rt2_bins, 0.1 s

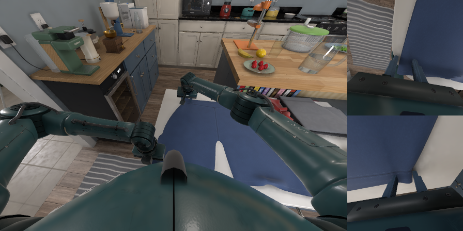R 675 -83 817, 37 -6 -93, 14 99 -1, 40. L 289 87 814, 0 -1 -100, -15 -99 1, 37. Base. Head 0 49. Camera 106 0 1315, 66 0 -75, 0 -100 0

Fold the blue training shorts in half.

0 128 127 128 128 128 128 179 128 127 128 128 128 128 187 128 128 128 128 128
